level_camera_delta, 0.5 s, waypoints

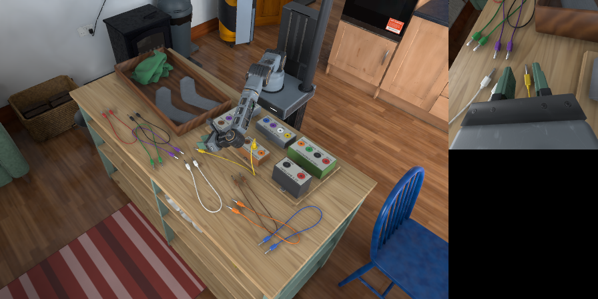R -92 1097 1032, -79 50 35, 40 1 91, 34. Base. Camera 1171, 1 74 67, 100 -1 0

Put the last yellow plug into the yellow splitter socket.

R500554501501500500500 B500500500
